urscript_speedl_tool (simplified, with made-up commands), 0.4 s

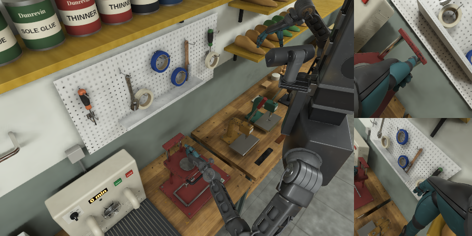R 460 551 1113, 0 100 0, -92 0 38, 96, tips 15 -12 123, 21 106 124, 4 106 125, -13 107 122. L 61 1011 836, 20 10 98, 98 -10 -19, 0, tips 59 -98 79, 22 -58 87, 5 -58 91, -12 -55 87. Base. Camera 1366, -3 68 73, 100 5 0

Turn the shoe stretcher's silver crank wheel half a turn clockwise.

right: speedl(in_tool([0.000, 0.000, 0.000, 0.00, 0.00, 0.00]), a=5)
right: rq_move(0)
right: set_thumb([0.000, 0.000, 0.000])
right: set_index([0.000, 0.000, 0.000])
right: set_middle([0.000, 0.000, 0.000])
right: set_ring([0.000, 0.000, 0.000])
left: speedl(in_tool([-0.027, 0.045, -0.042, -0.43, -0.05, 0.03]), a=5)
left: rq_move(255)
left: set_thumb([-0.006, -0.001, -0.001])
left: set_index([0.000, 0.003, -0.004])
left: set_middle([0.000, 0.005, -0.007])
left: set_ring([0.000, 0.002, -0.003])
set_base([0.000, 0.000, 0.000])
